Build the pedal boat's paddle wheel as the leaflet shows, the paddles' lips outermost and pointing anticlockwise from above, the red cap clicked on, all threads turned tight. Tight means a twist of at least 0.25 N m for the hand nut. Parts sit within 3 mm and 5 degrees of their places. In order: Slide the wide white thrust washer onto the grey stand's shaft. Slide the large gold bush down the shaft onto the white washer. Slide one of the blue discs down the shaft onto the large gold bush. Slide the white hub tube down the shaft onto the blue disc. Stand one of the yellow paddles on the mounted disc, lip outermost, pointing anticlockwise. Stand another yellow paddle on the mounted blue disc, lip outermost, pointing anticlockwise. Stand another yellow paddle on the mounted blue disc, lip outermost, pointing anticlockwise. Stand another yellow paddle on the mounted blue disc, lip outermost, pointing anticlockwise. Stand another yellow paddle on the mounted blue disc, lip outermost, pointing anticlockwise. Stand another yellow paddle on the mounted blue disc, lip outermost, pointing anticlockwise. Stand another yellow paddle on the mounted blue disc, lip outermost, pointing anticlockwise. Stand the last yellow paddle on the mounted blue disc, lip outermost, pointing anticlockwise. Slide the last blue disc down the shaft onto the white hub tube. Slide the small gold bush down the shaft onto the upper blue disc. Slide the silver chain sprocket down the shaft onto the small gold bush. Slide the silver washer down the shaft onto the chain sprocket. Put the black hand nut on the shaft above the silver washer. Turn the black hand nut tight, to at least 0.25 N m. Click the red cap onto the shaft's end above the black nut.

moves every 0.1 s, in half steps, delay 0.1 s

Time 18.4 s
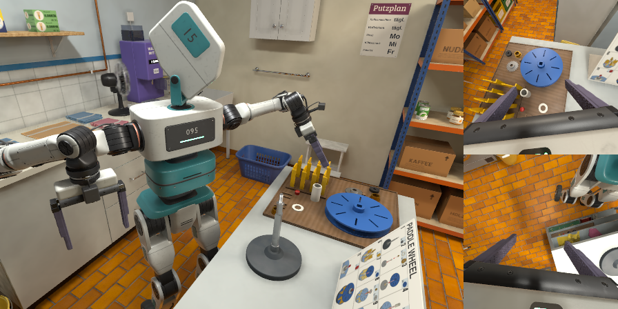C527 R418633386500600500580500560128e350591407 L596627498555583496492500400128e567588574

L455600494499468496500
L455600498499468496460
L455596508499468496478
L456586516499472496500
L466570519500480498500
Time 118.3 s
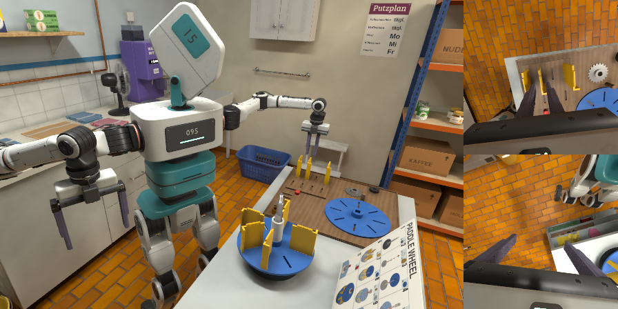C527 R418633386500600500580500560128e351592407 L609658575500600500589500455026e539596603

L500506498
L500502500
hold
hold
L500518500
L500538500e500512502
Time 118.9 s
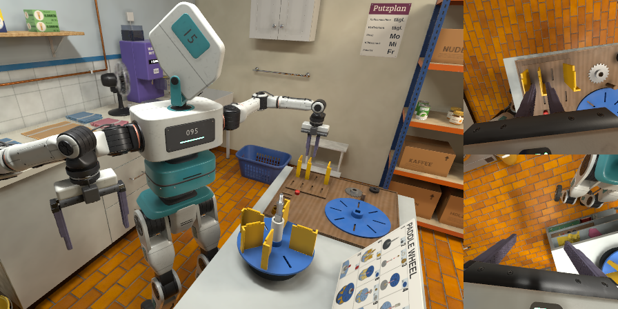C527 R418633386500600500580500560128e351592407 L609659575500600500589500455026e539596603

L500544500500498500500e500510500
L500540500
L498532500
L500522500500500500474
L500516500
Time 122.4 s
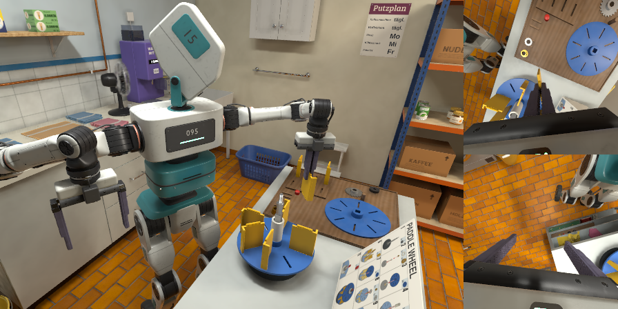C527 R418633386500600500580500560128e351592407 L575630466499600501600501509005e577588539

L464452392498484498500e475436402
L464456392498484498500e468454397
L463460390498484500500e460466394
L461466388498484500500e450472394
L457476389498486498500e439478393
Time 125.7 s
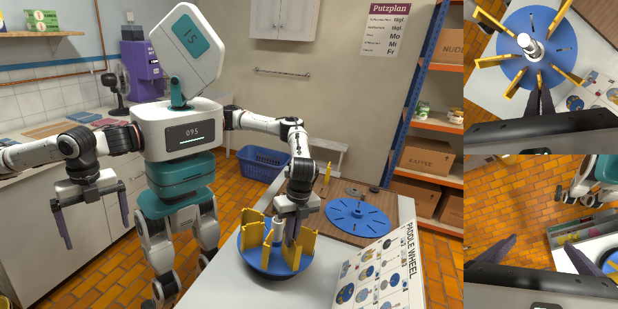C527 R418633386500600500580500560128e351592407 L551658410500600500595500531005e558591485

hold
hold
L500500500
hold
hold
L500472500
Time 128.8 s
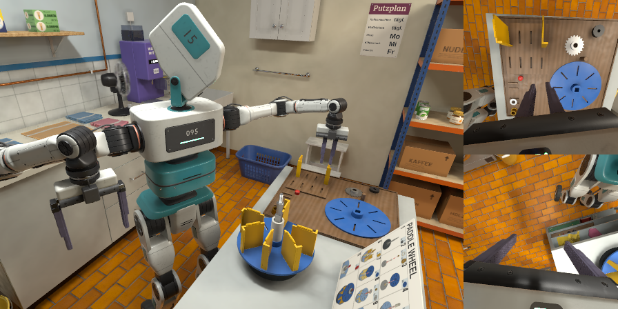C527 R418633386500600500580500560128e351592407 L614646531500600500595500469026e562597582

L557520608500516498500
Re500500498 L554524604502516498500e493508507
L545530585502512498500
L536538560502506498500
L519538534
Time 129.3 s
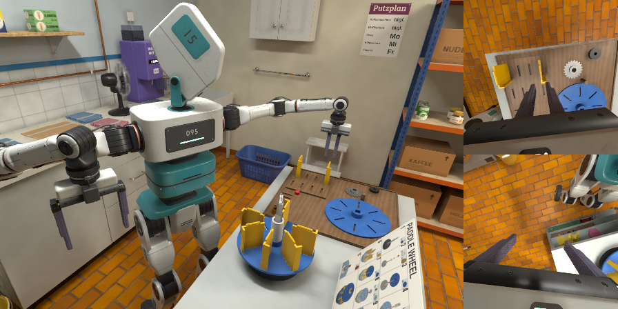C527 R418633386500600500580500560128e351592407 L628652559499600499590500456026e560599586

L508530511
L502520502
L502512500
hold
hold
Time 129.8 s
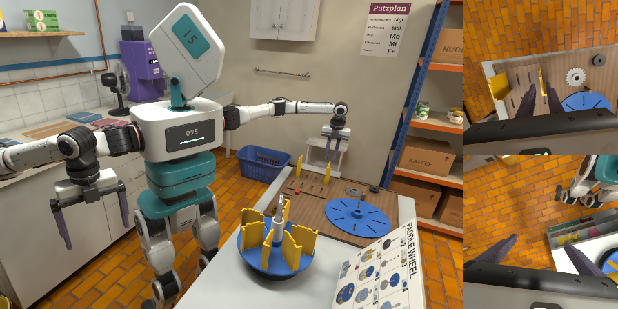C527 R418633386500600500580500560128e351592407 L631659564500600500589500455026e560599586

L500500498
hold
L500504500
L500518500
L500534500
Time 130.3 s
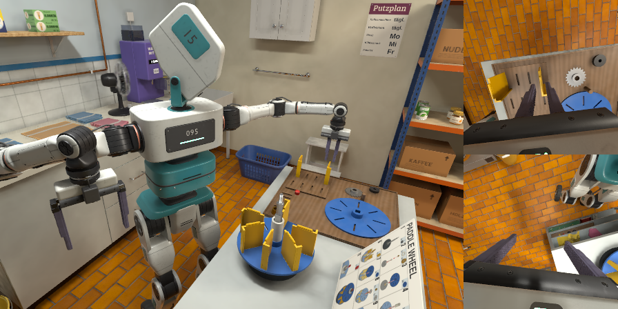C527 R418633386500600500580500560128e351592407 L631660564500600500589500455026e560599586

L498542500
L500540498
L500532498
L500522500500500500474
L500516500
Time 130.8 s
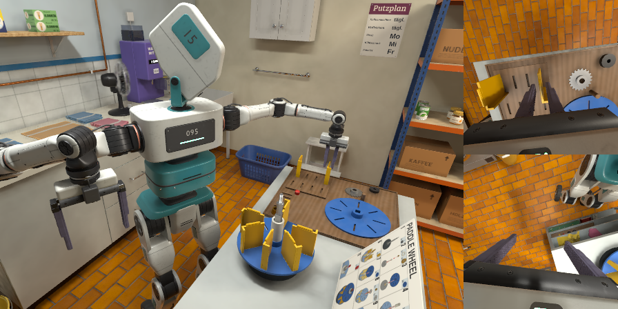C527 R418633386500600500580500560128e351592407 L631670563500600500589500455026e559599586

L500510500
L500504500
hold
hold
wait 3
L497474496
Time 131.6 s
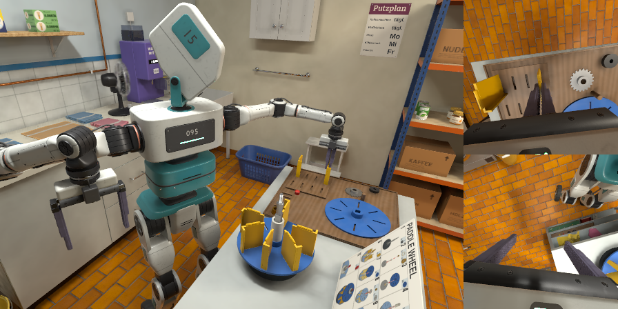C527 R418633386500600500580500560128e351592407 L631672563500600500589500455005e559599586

L491450491500502500500
L470446472500518500500
Re500500498 L449454450500536500500e481510521
L433460432500548500500
L421462422498554502500
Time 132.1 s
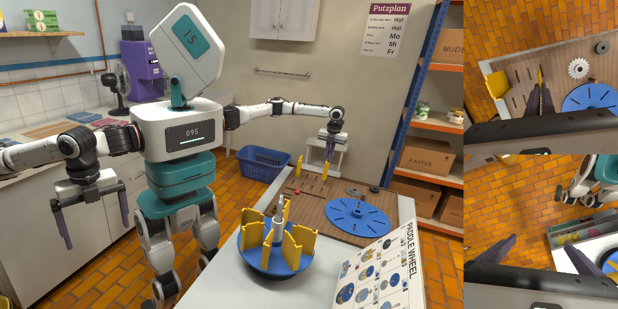C527 R418633386500600500580500560128e351592407 L625661558501600501582500443005e557600589

L415466418500556502500
L414468416500556502500
L414472416499558504500
L414476414499558504500
L414480413498558502500
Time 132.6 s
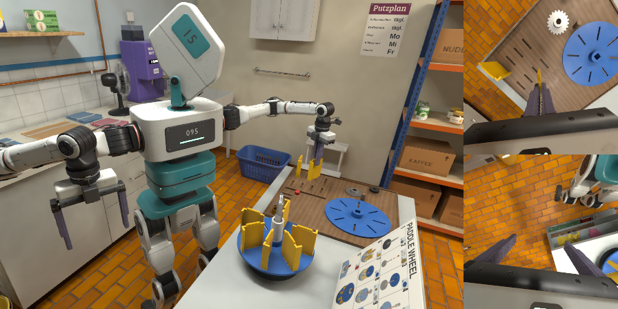C527 R418633386500600500580500560128e351592407 L603652536501600501543500410005e554600592

L412482413500558502500
L412482413501558504500
L412482413499558504500
L412482415498556502500
L412480415500556502500
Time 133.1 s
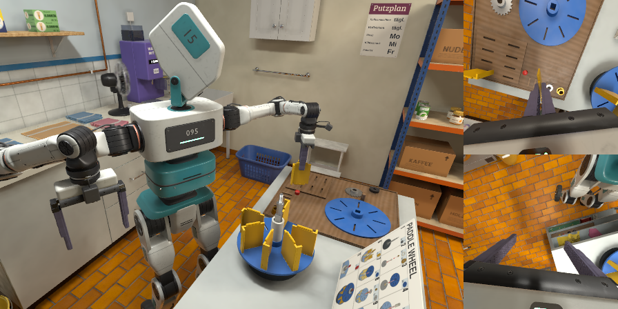C527 R418633386500600500580500560128e351592407 L579647513501600501490501400005e562597583

Re500500502 L412478415500558502500e546470419
L412476413498558502500e541460412
L416476412498558502500e537462400
L418480410500558502500e533466387
L423484403501556504500e524466378
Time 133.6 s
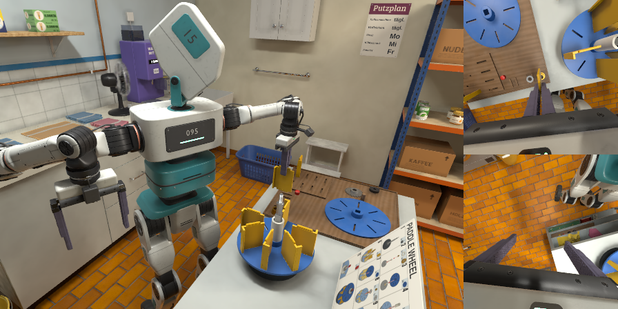C527 R418633386500600500580500560128e351592407 L556641490502600500441501420005e573589561

L432490398498556502500e512470375
L447498392498556502500e502480379
L461506390498552502500e493488384
L474520409498538502500
L485530435498522500500
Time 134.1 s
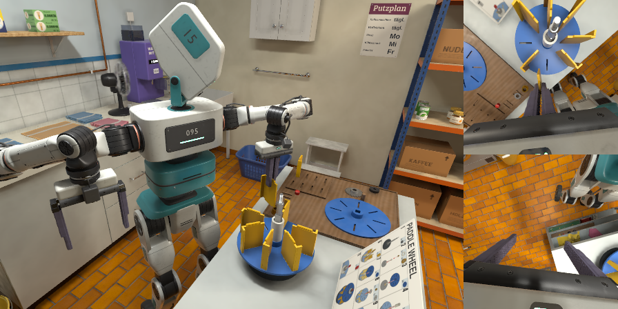C527 R418633386500600500580500560128e351592407 L540639462500600501408501460005e576582527

L493532463498510500500
L498528484
L499520496
L500512500
hold
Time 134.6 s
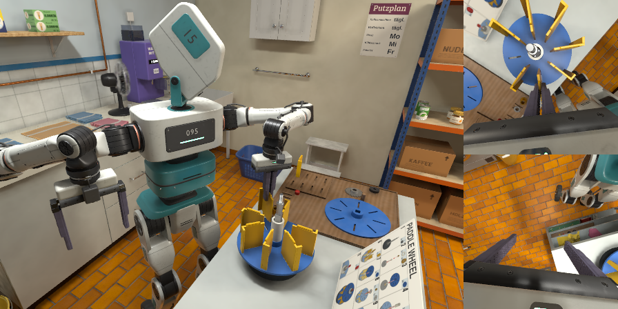C527 R418633386500600500580500560128e351592407 L538646453500600500405501470005e575585518

hold
hold
L500518498
L500536498
L500542498
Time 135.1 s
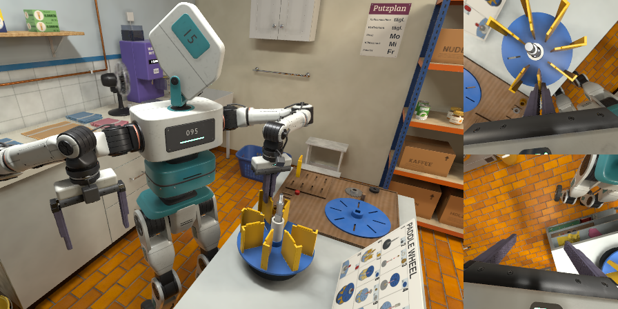C527 R418633386500600500580500560128e351592407 L537649453500600501405500470005e575586518

L502536498500498500500
L500526498
L500518500
L500514500
L500510500e500496502
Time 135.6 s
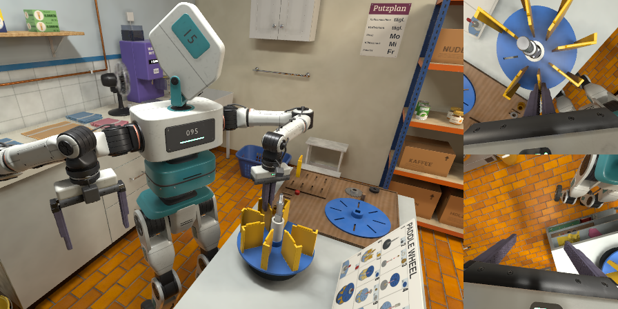C527 R418633386500600500580500560128e351592407 L538657453500600501405501469005e575590517

hold
hold
hold
L500500500
hold
hold
hold
L500500500500500500518
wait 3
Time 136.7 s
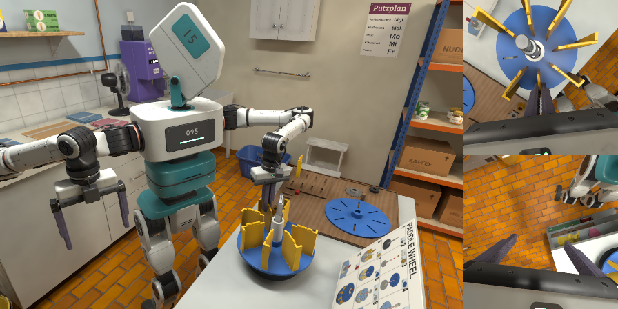C527 R418633386500600500580500560128e351592407 L538657453500600500405501469005e575589517

hold
hold
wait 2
L500476500
L500450500
L505436507500498500500
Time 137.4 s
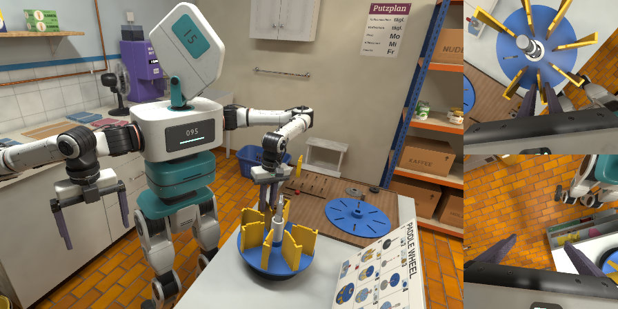C527 R418633386500600500580500560128e351592407 L538656453500600501405501469023e575589517

L511438523500490500500
L523454549500474500500
L535474578500460500500
L545484599500448502500e507500614
L551484608502442502503
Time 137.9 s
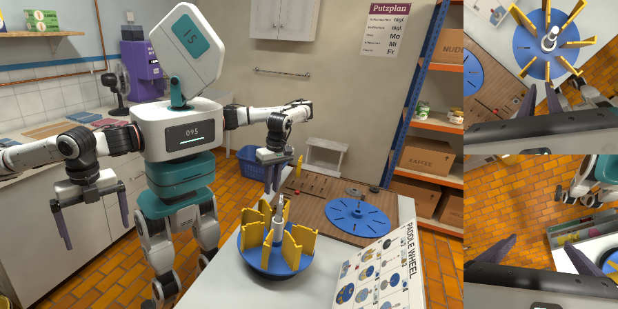C527 R418633386500600500580500560128e351592407 L542642463500600500412500452023e577585529

L551488612502440500500
L551494614502440500500
L553502614502440500500
L553508614502440500500
L553510612502440500500
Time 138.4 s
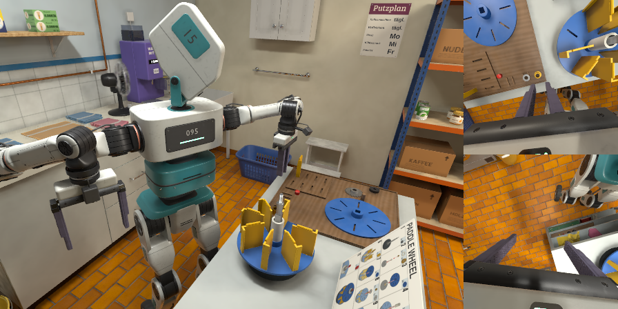C527 R418633386500600500580500560128e351592407 L556640493500600499451499413026e572591565

L553512612502440500500
L553512614502440500500
L553512614502438500500
L553510614502438500500
L553508614504440499500e424492563
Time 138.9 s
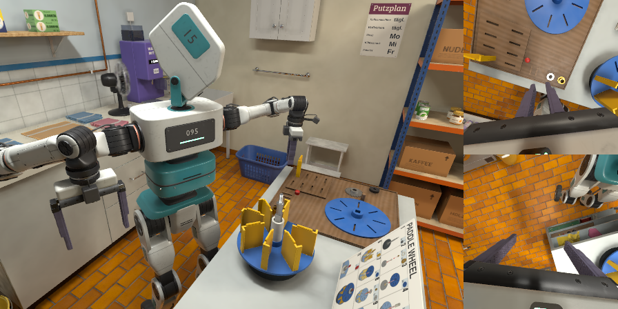C527 R418633386500600500580500560128e351592407 L570643524499600499506499400026e553601593

Re502502498 L555510614504440499500e420460555
L555512614502440500500e423442544
L555516614502440498500e434452533
L555520614502440498500e452472520
L555522610502440498500e469490512
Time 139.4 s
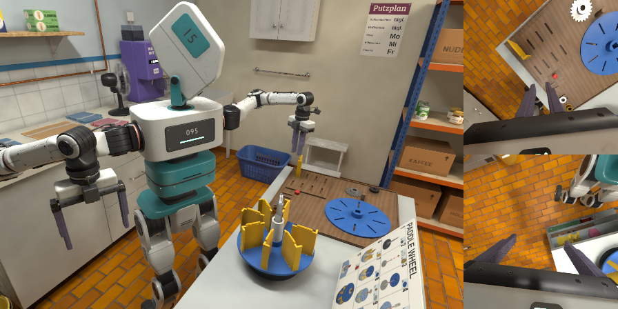C527 R418633386500600500580500560128e351592407 L585646554499600499559500419026e533593606

L550528606502444498500
L540536586502456498500
L530542561502470500500
L518538532502486500500
L508530511502496498500
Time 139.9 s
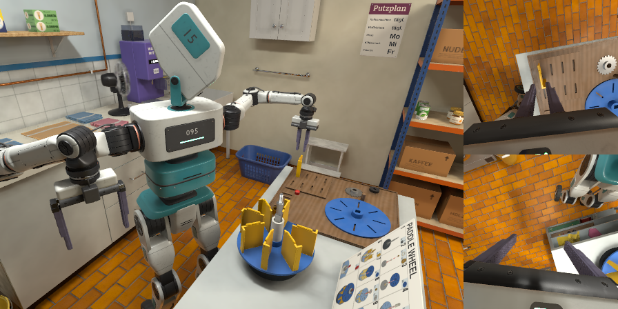C527 R418633386500600500580500560128e351592407 L596654579499600499588500453026e528592608

L500520502
L500512500
L502506500
hold
hold
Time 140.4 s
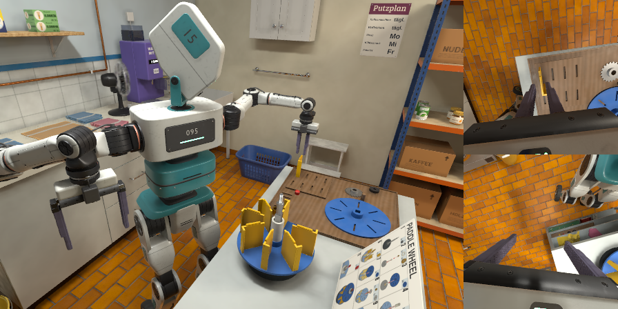C527 R418633386500600500580500560128e351592407 L597659581500600500589500455026e527592608

hold
L500518498
L500538500
L500544500
L502540500
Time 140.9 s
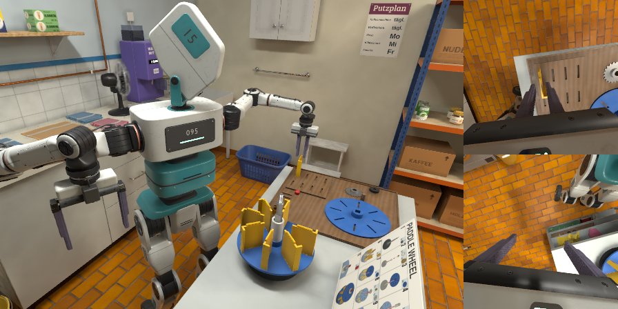C527 R418633386500600500580500560128e351592407 L597665581500600500589500455026e527593608

L502532500
L502524500500500500474e502510500
L500514500
L500508500
L500504500
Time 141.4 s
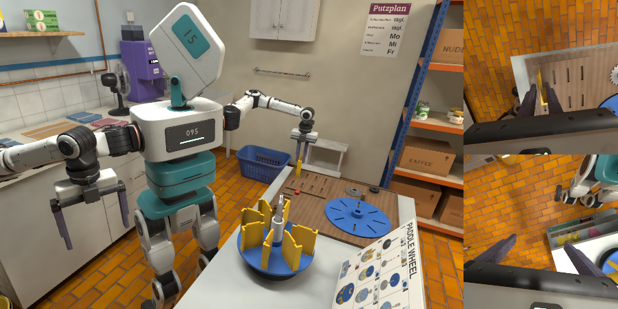C527 R418633386500600500580500560128e351593407 L598671580500600500589500455012e528594608

hold
hold
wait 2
L499478496
L498454488500498500500
L495446460500482500500
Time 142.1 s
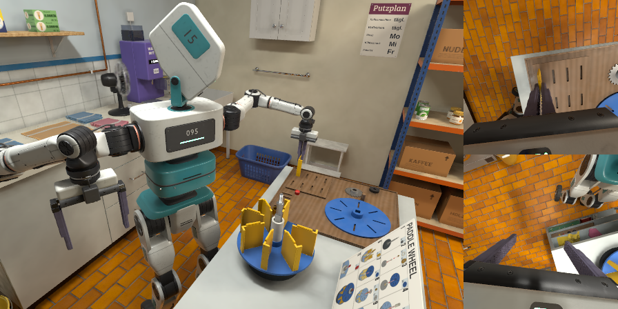C527 R418633386500600500580500560128e351593407 L598668580500600500589500455005e528594608

L491452429500462500500
L489458405500450500500
L488460391500444502500e549506477
L485462385498440502500
L487464385498440500500
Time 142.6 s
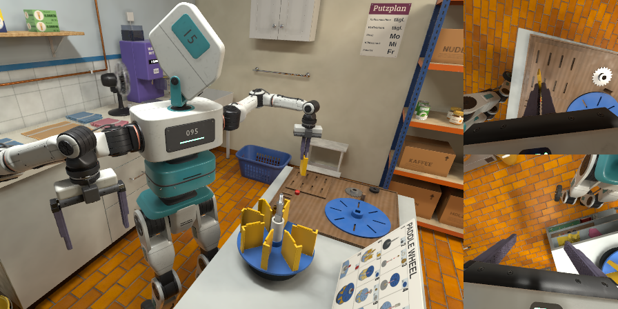C527 R418633386500600500580500560128e351592407 L595656557500600501600500494005e535593605

L485470385500440500500
L483474383500440502500
L482476381498440500500
L482480381498440500500
L480480382498438500500
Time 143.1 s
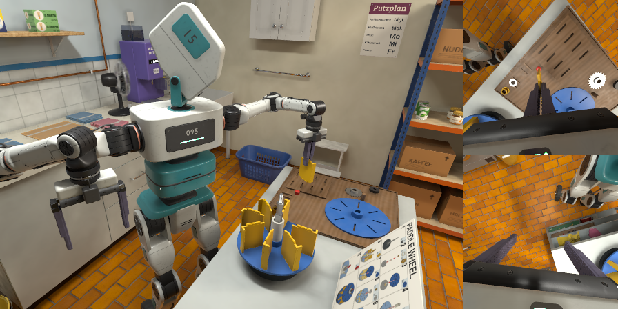C527 R418633386500600500580500560128e351592407 L591648525501600501588499548005e554594592

L482480381498438500500
L482478381498440500500
L482478381500440500500
Re502500500 L483478383500440500500e546500389
L481478384498440500500
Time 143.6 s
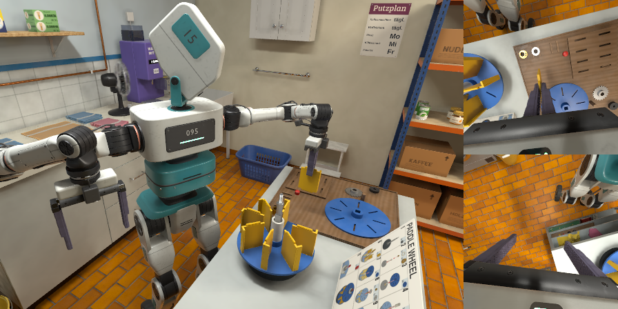C527 R418633386500600500580500560128e351592407 L585642492500600501548499588005e572598565

L474480382498440498500
Re500502500 L468486383498440498500e514482393
L463492386498440498500e505470399
L457494389498442500500e497468400
L451500391498448500500e489474403
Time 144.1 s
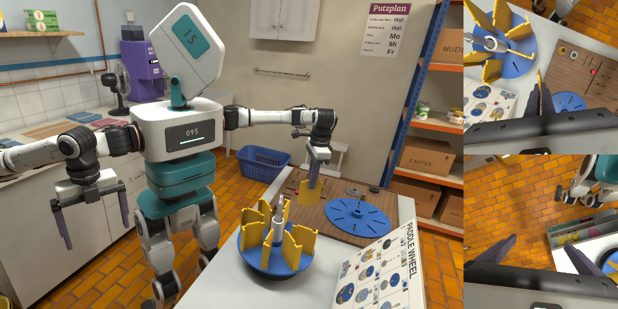C527 R418633386500600500580500560128e351593407 L577638461500600501493499600005e578594535

L452506397498460500500
L459518417498478498500
L470528441498492498500
L486530470
L496526488
